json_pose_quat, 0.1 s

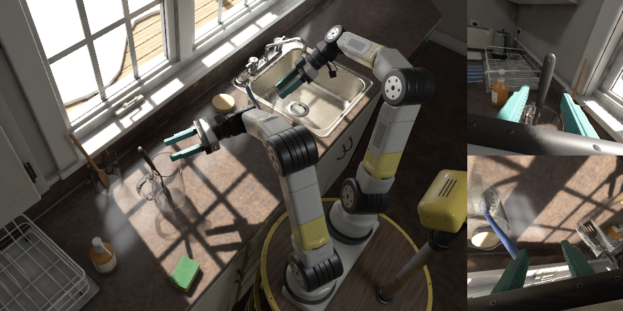R 527 -290 278, 38 56 -73, -65 73 22, 55. L 628 174 282, 49 84 -22, 86 -50 0, 54. Camera 24 726 1294, 34 -51 -79, -78 -62 7
{"right": {"position": [0.527, -0.290, 0.278], "rotation": [0.292, -0.296, 0.882, 0.221], "gripper": 0.055}, "left": {"position": [0.628, 0.174, 0.282], "rotation": [0.310, -0.677, -0.391, -0.541], "gripper": 0.054}}

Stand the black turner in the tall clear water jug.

{"left": {"position": [0.607, 0.137, 0.300], "rotation": [0.312, -0.676, -0.391, -0.540]}}
